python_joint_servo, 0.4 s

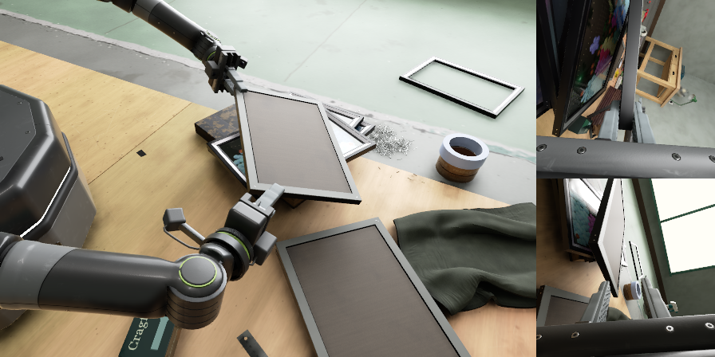R joints 59 -19 21 77 -61 5, 592 261 214, -3 97 -24, 21 24 95, 40. L joints -33 66 76 0 57 -20, 347 558 191, 84 -52 -18, 29 15 95, 15. Torso joints 13. Camera 771 -75 647, -34 62 -70, 88 48 0
right.servo_j([1.026, -0.335, 0.370, 1.348, -1.063, 0.094])
right.gripper.move(0.040)
left.servo_j([-0.579, 1.160, 1.334, -0.002, 0.995, -0.358])
left.gripper.move(0.015)
torso.move(0.013)

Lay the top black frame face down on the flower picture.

right.servo_j([1.057, -0.282, 0.395, 1.367, -1.060, 0.080])
left.servo_j([-0.354, 1.018, 0.966, -0.212, 1.320, -0.439])
left.gripper.move(0.000)
